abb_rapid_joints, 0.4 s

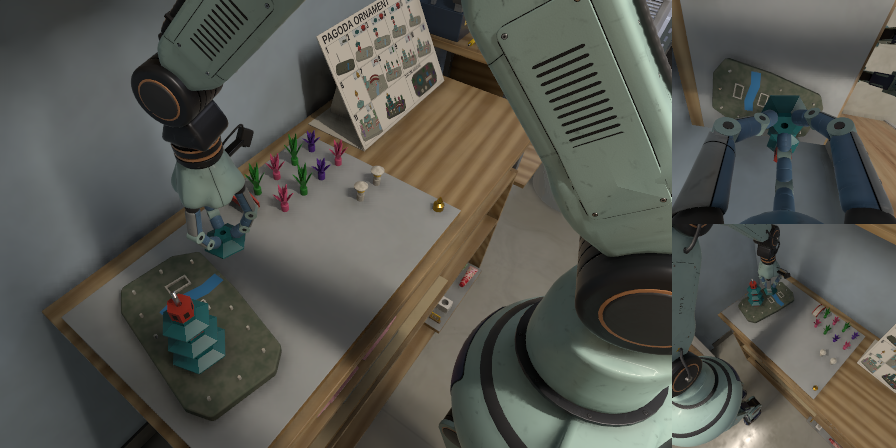R joints -15 29 103 -2 44 -144, 482 127 995, 1 0 -100, -94 33 -1, 20, tips 0 -17 147, 16 9 146, -16 10 147. Torso joints 322. Base. Camera 73 374 1516, 40 -52 -75, -79 -61 0
MoveAbsJ [-15.0,28.6,103.1,-2.0,44.1,-144.2], vmax, fine, tool0;
g_MoveTo 20.4;
Set_thumb [0.0,-17.1,146.5];
Set_index [15.8,9.5,146.0];
Set_middle [-16.4,9.8,146.8];
Set_torso [321.6];
Set_base [0.0,0.0,0.0];

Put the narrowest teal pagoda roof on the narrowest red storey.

MoveAbsJ [-25.4,28.2,97.4,-2.1,50.7,-142.5], vmax, fine, tool0;
g_MoveTo 4.9;
Set_thumb [0.0,-9.3,143.0];
Set_index [7.7,4.5,142.2];
Set_middle [-6.5,3.5,141.7];
Set_base [-0.1,0.0,0.0];
